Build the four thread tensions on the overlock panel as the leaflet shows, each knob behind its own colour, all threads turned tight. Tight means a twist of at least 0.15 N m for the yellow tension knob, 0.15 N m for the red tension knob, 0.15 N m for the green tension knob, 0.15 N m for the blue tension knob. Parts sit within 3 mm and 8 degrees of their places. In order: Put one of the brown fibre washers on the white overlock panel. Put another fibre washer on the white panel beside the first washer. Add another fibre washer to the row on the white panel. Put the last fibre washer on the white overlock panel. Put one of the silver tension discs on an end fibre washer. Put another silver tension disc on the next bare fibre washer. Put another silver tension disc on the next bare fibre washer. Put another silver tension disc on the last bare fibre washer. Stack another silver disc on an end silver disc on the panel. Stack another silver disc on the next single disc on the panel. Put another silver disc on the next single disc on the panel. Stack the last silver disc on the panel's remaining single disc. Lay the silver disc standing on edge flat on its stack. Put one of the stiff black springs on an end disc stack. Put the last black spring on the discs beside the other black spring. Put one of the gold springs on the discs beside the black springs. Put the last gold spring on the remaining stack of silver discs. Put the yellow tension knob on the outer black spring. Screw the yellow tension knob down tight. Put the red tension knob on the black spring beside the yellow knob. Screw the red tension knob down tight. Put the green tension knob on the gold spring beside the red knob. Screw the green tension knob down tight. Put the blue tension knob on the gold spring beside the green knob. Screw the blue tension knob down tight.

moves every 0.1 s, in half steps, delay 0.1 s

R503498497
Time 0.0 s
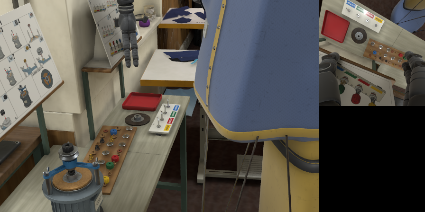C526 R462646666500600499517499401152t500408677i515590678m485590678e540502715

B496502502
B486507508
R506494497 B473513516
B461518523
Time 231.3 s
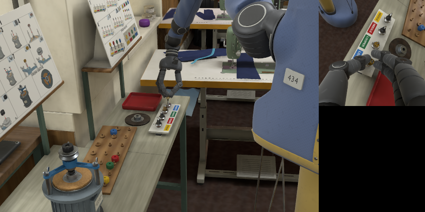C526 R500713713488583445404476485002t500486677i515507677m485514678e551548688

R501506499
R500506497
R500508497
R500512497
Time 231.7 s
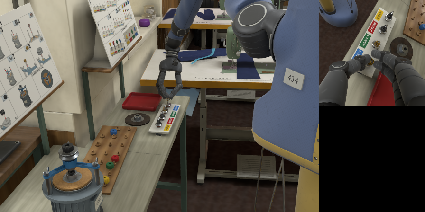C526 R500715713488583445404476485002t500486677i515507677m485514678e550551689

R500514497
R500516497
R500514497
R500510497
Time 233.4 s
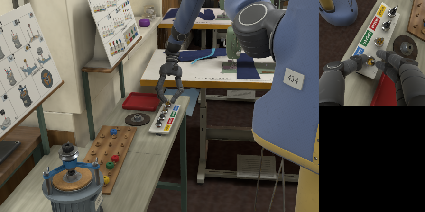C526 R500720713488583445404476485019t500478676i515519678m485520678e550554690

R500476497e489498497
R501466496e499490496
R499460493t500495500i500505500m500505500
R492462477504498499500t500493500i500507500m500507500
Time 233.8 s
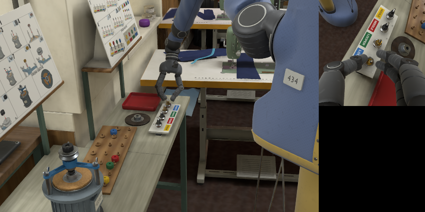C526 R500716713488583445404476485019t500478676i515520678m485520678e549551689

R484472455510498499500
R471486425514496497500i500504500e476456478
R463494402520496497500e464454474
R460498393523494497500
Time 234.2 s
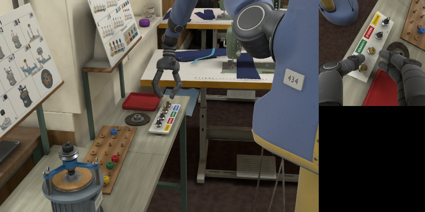C526 R495711701490588453404479481033t500472676i515527678m485527678e544536682

R459500392524494496500
R458502393524492496500
R459500392524490496500
R460500393523486497500
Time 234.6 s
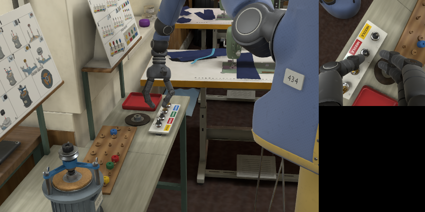C526 R487712681494594467405485474033t500471676i515527678m485527678e535528676

R459502392521482499500
R458502393520478500500
R459502392518472499500
R459502392517462500500
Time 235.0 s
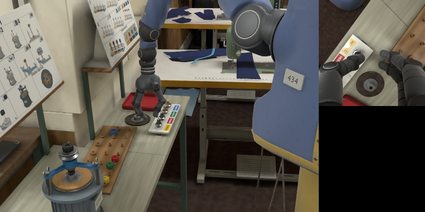C526 R476713655499599485410493457033t500471676i515527678m485527678e520524668

R459502395513452502500
R462504398510444502500
R463504399508438503500
R466502408506434503500
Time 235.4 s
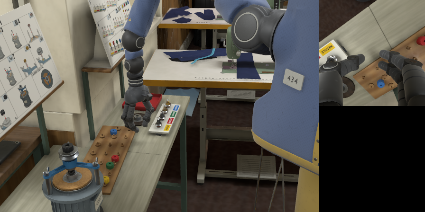C526 R468714635502600494429497430033t500471676i515527678m485527678e509528665

R469502416504432501500
R474502425503432503500
R475500432500432503500
R478500435501432501500
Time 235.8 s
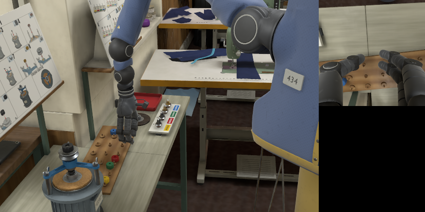C526 R461715617501600499473500404033t500471676i515527678m485527678e499535662

R478500437501432501500
R480502439500432500500
R480500442499432501500
R480500445499432501500
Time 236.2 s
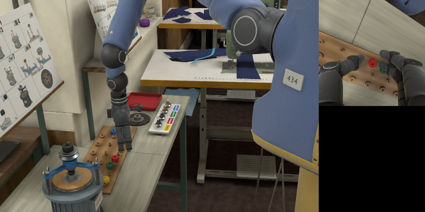C526 R455715603501600500526500403033t500471676i515527678m485527678e491544661

R482500445500432500500
R482500445500432500500
R481500446500434500500
R480500445500432500500
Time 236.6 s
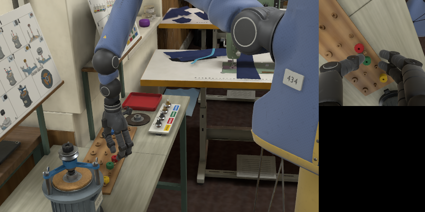C526 R450716589501600500576500435033t500471676i515527678m485527678e483556660

R481500443500432500500
R481500443500432500500
R480502442500434503500
R480504442501436501500
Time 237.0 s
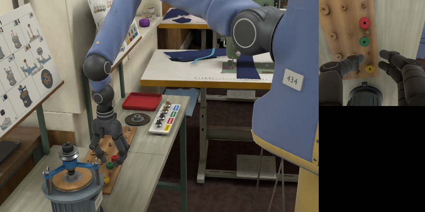C526 R445716578501600500597499476033t500471676i515527678m485527678e479567660

R481504443500442500500
R486512460500462500500
R495516477501480501500
R502510490501492501500
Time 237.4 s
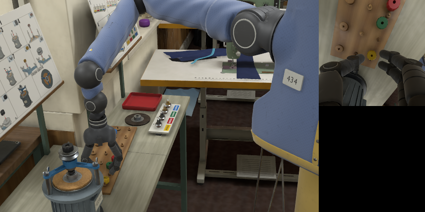C526 R441718567500600500599500516033t500471676i515527678m485527678e476589660

hold
hold
hold
hold
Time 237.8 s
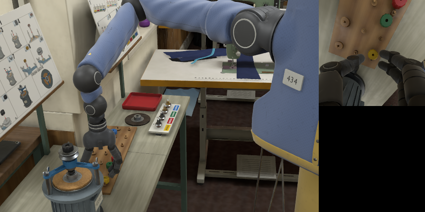C526 R441720566500600500598500520033t500471676i515527678m485527678e475594659

hold
hold
R503496500
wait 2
R503498500
R503504500
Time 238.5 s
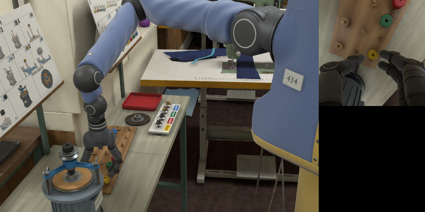C526 R441720566500600500598500520033t500471676i515527678m485527678e475594659

R504512499
R504520499
R503522500
R503518500
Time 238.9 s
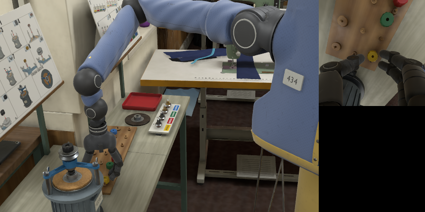C526 R441724566500600500598500520033t500471676i515527678m485527678e475596659

R504514499
R504510499
R503504500
R501500499
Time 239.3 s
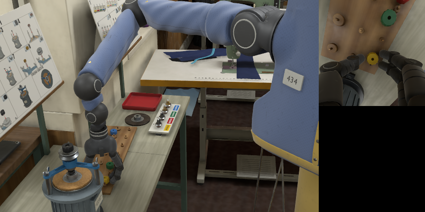C526 R441727566500600500598500520033t500471676i515527678m485527678e475600659

hold
Rt500505500i500495500m500496500
hold
Rt500505500i500495500m500496500
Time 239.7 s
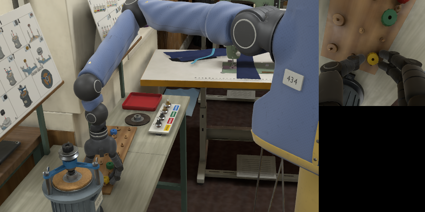C526 R441727566500600500598500520029t500474676i515525678m485526678e475600659

Rt500505500i500495500m500496500
Rt500505500i500495500m500496500
Rt500499500i500500499m500496500
R503498500m500496501
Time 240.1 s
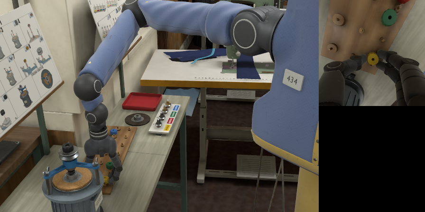C526 R441727566500600500598500520021t500478677i515522679m485521678e475600659

Rt500506498i500495498m500498499
Rt500515495i500489497m500493497
Rt500520493i500485496m500489495
hold
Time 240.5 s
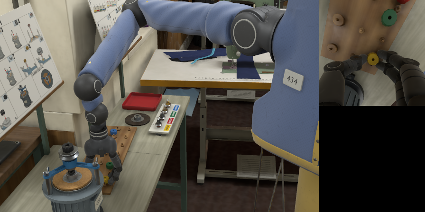C526 R441728566500600500598500520019t500479676i515521678m485520678e475600659

hold
Rt500516494i500485495
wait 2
R503492500
R503488500
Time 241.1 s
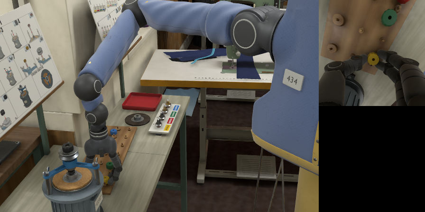C526 R441727566500600500598500520018t500480676i515521678m485520678e475599659

R501484499
R504480501
R511472517
R519470534500502500500
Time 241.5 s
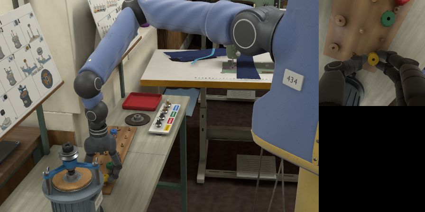C526 R441725566500600500598500520018t500480676i515521678m485520678e475597659

R530474560503506500500t500517493i500484494m500488495e520384512
R540480581504508499500t500518493i500483494m500487495e527374507
R547482594504510499500e533366502
R548482598504512499500e535374496
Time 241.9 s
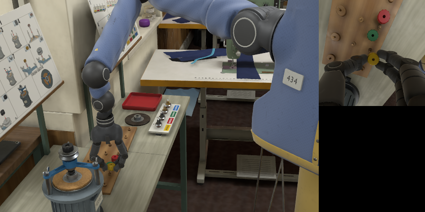C526 R447720579500600503599500516018t500480676i515521678m485519677e479573661

R548482598504514499500t500520491i500481493m500485495e537390495
R548484598504514499500t500523490i500479492m500484494
R548484598507514499500t500518493i500483494m500487496
R547482600507516499500
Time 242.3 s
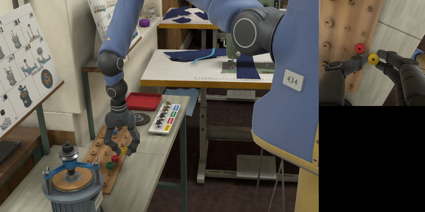C526 R457717601501600506600499506017t500480676i515521678m485519677e487548659

R548484598506516497500t500516494i500485495m500489496
R548484598506514497500t500517493i500484494
R548484595507514499500t500516494i500485495
R550484597507514499500
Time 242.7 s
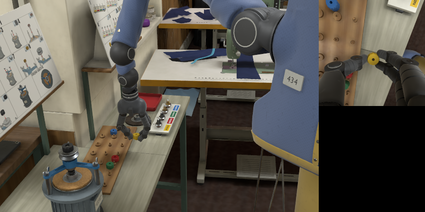C526 R468714623503599511600497494018t500480676i515521678m485519678e495532658

R548484598507514496500
R547482597506514497500
R545484595506512497500
R543486587504510499500
